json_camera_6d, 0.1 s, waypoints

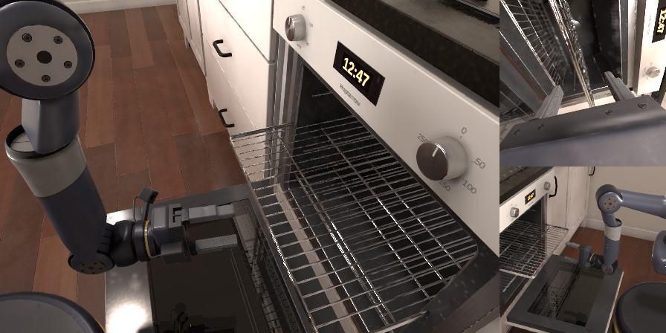R -36 105 553, 98 -13 11, -1 -71 -70, 77. Camera 695, 0 -71 -70
{"arm": {"position": [-0.036, 0.105, 0.553], "rotation": [-0.172, -0.690, 0.703, -0.015, -0.712, -0.702], "gripper": 0.077}}

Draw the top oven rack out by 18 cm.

{"arm": {"position": [-0.037, 0.105, 0.553], "rotation": [-0.170, -0.694, 0.700, -0.014, -0.708, -0.706], "gripper": 0.077}}
